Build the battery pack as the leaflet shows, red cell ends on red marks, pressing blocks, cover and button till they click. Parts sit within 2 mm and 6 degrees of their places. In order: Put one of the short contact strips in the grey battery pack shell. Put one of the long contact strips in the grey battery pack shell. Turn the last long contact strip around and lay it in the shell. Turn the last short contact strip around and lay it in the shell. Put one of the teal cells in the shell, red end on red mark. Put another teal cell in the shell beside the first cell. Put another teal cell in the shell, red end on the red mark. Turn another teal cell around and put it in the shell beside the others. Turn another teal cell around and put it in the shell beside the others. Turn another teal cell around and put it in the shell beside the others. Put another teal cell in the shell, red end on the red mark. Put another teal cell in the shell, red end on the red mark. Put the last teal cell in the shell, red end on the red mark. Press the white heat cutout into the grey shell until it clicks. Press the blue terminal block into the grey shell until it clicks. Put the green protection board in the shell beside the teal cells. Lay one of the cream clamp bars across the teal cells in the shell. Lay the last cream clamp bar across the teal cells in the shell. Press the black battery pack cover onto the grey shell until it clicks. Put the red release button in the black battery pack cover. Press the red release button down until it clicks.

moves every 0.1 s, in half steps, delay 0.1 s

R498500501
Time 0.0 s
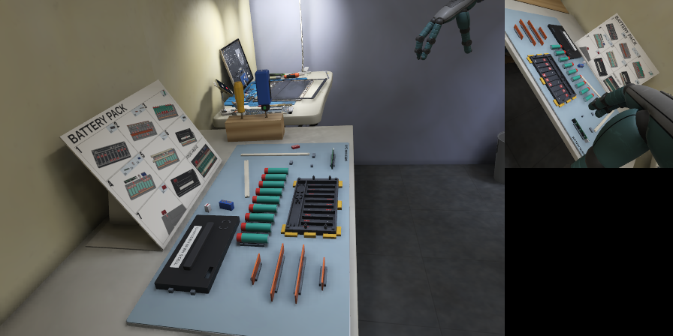C527 R598547457500600500400500494081t513490603i518589604m503590605e640499385

R498494501
R498480501e500482500
R497462499e500464500
R497446499e500450500
R497440499e500448500
R500442500e500448500
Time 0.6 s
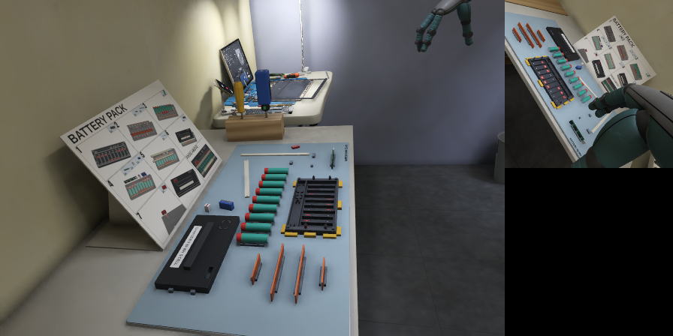C527 R598540457500600500400500494081t513490603i518589604m503590605e640492385

R500446500e500448500
R498452501e500448500
R498462501e500450500
hold
hold
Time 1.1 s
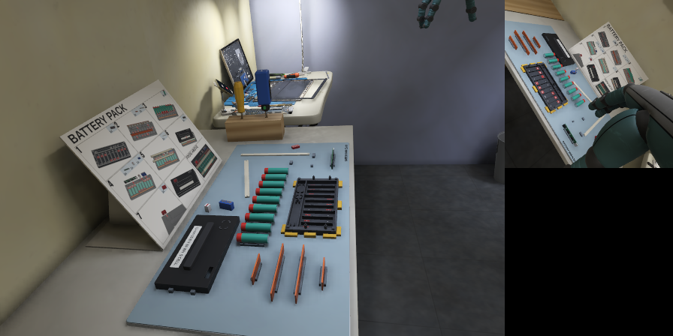C527 R598529457500600500400500494081t513490603i518589604m503590605e640481385

R497500499
hold
hold
hold
R481510494500502500500t500504501i500497501m500496500
R461524487t500509501i500491501m500491500
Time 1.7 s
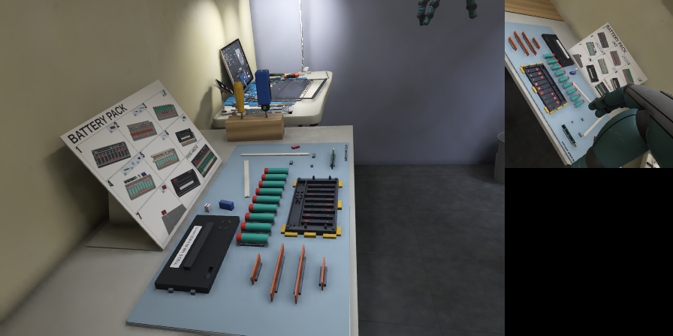C527 R597529457500600500400500495081t513490604i518589604m503589605e640481385

R430544471500504500500t500511501i500489501m500488500
R409560460501506502500t500513500i500488500m500488500
R392570451499508503500t500511500i500490500m500488500
R390576445500508504500t500511500i500489500m500488500
R391576440500508504500t500513500i500489500m500488500
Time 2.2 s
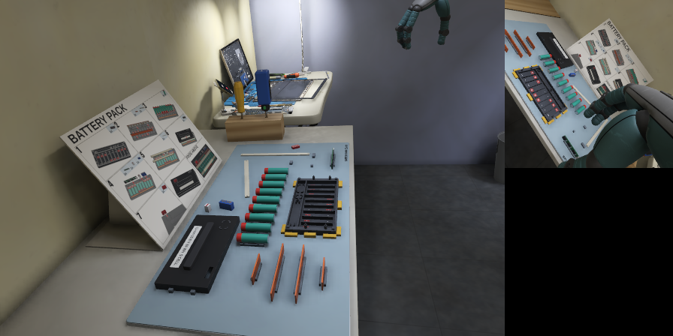C527 R579542448499600499400499499051t513507605i518571606m503571605e639481383

R394578436502508504500t500512500i500489500m500488500
R395578431501508502500t500511500i500488500m500488500
R398580427501508502500t500510500i500488500m500489500
R402580423500508504500t500509500i500494500m500495500
R408580420500508504500t500504500i500495500m500496500
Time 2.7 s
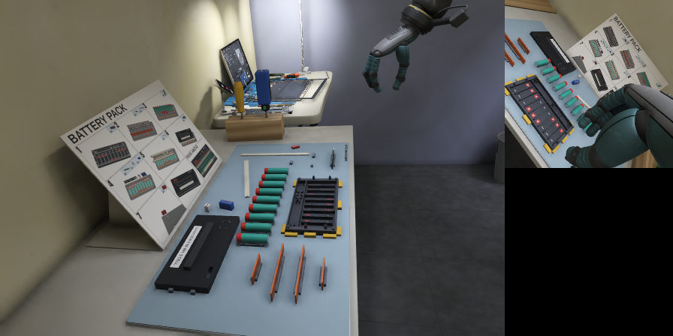C527 R556559434497600500400497505018t513523605i518554606m503554605e635481385

R412580415500508504500t500499500m500499500
R415580412500508504500t500505498i500494498m500496499
R417580408502506504500t500502500i500499500m500499500
R421580406502508504500
R425580402501508502500
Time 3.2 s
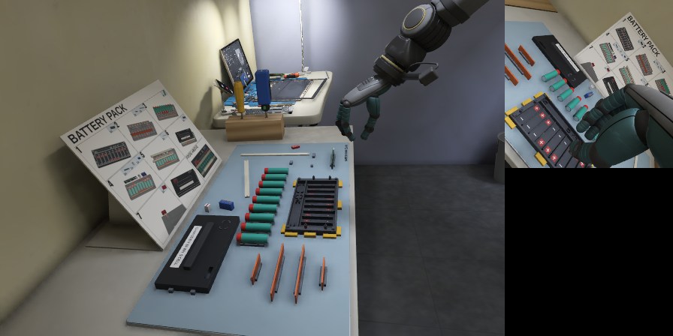C527 R538577415495600501401495510012t513527604i518551605m503552605e624483390

R429578400499508503500i500501500
R433576395500508504500
R437576393500508504500
R441576389500508504500
R445574389499508503500
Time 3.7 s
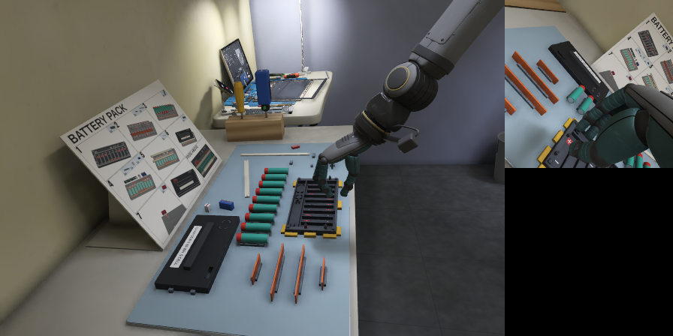C527 R524594392494600501402494516013t513526605i518552605m503552605e607491394

R452570396500508504500
R460562408500508504500
R474550434
R486536460501504502500
R493520483e481520503
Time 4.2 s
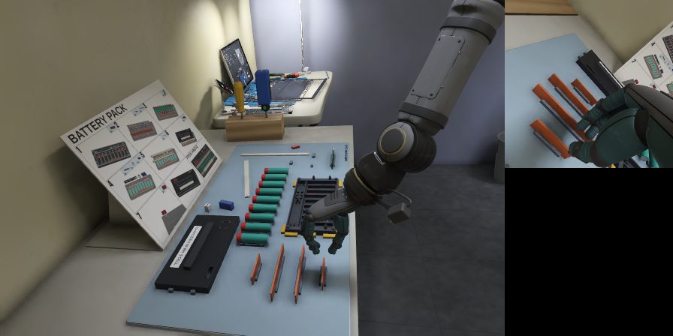C527 R517607375492600502403492521013t513526605i518552605m503552605e593502391

hold
hold
R501500502
hold
hold
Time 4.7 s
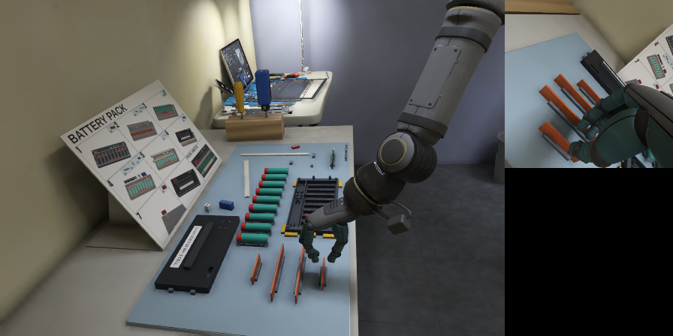C527 R516608374492600502403491521013t513526605i518552605m503552605e592503392

R498518501
R496534502
R496538502
R496530502t500504500i500497500m500497500
Rt500506500i500494500m500495500
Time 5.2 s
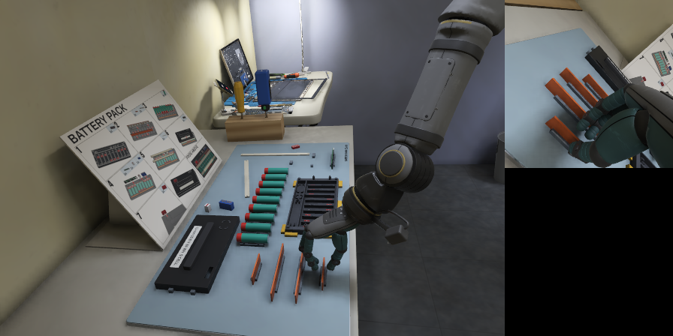C527 R516614374492600502403491521012t513527605i518552606m503552605e589507393

Rt500506500m500494500
Rt500506500i500494500m500494500
R500500500t500506500i500494500m500494500
Rt500503499i500498499m500499499
Rt501507497i499496498m500499498
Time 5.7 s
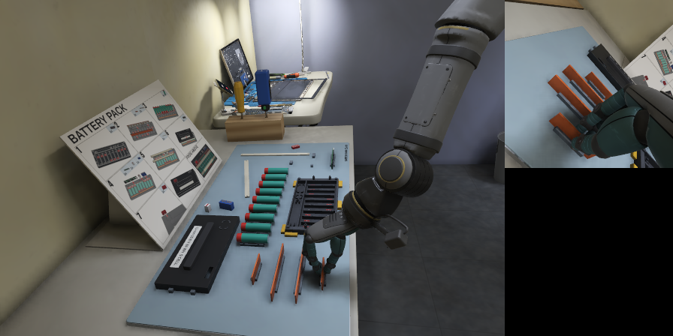C527 R516614374492600502403491521000t513532606i518545606m503545606e588508393

Rt501508496m500499498
Rt501509497i500494498m500497499
Ri500494498m500496499
R500496500
R500486500
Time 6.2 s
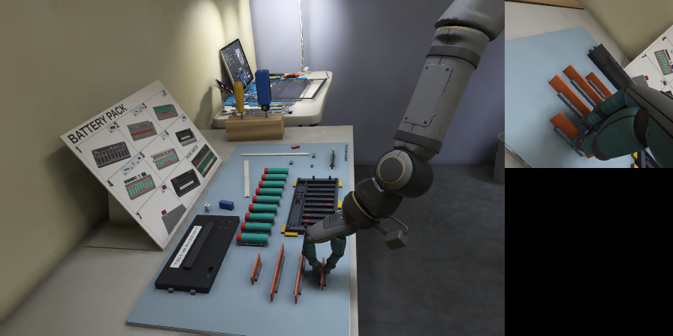C527 R516614374492600502403491521000t513534605i518545606m503545605e588508393

R501470506
R509456529503500501500
R518450559504500500500
R528462587507500501500
R533480605509500500500
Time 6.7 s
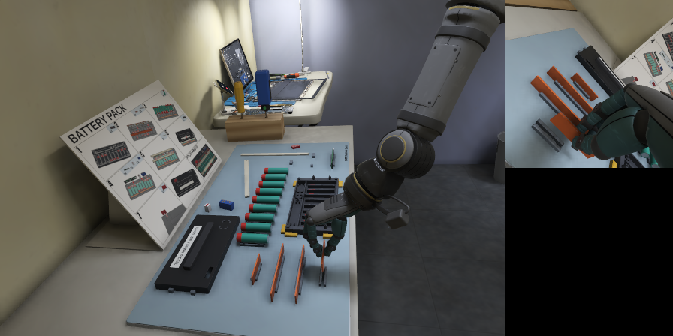C527 R518606382491599505403490521000t513534605i518545606m503545605e594501394

R537496612512500501500e533486546
R538502614512500501500e531492549
R536506610512500501500e529498550
R533508600512500501500e524502546
R523516574511502499500
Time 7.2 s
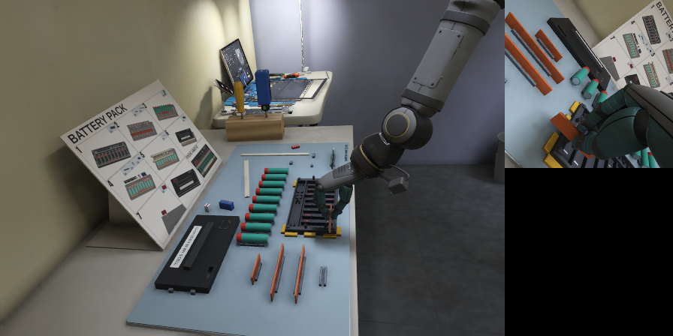C527 R526606406490599513403488520000t513534605i518545606m503545605e601499405

R514520543509502500500
R505516518
hold
hold
R500500500
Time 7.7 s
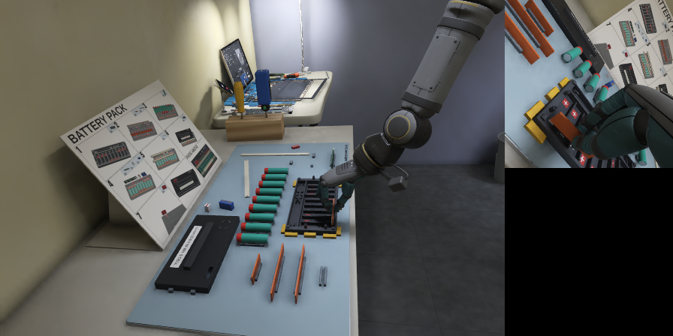C527 R528609412491598517403487520000t513534605i518545606m503545605e601501407

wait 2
R500504500500498500500
R500510500500496500500
R500512500500496500500
R502508499
R504506498
R504508498498500501500
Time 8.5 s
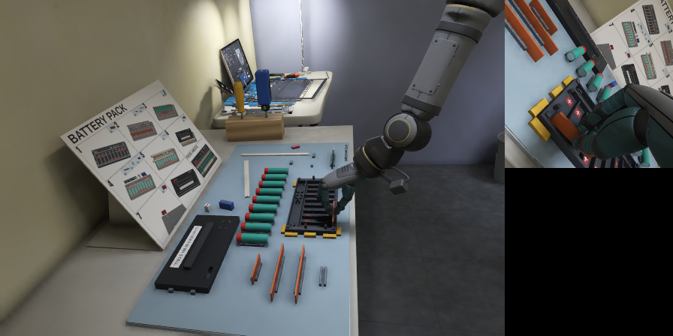C527 R528611412490598517403487519000t513534605i518545606m503545605e601502409

R500512500494500501500
R499512503486500503500
R500508504482500505500
R499504503486500503500
hold
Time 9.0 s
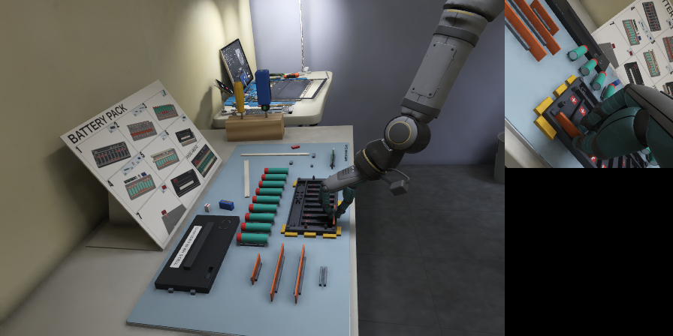C527 R528613412488599509403487520000t513534605i518545606m503545605e602504414

hold
R500500500
hold
Rt500506498i500496498m500498499
Rt500502500i500499500m500499500
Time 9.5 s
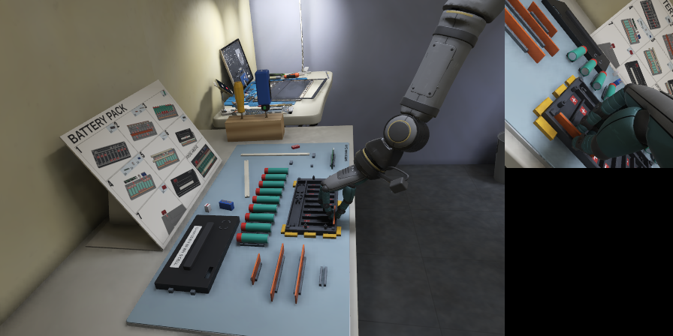C527 R528613412488599507403487520000t513533605i518545606m503545605e602504414

Rt500499500i500501500m500501500
Rt500499500i500501500m500502500
Rt500498500i500502500m500502500
Rt500497500i500503500m500503500
Rt500494500i500506500m500505500
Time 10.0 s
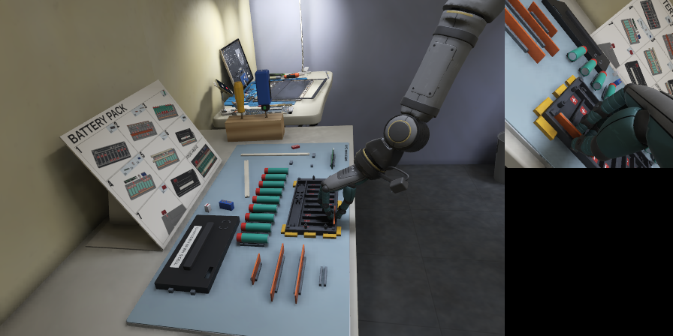C527 R528613412488599507403487520003t512531605i518547606m503547606e602504414

Ri500505500
Rt500497500
Ri500501500
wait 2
R500486500
R497470495
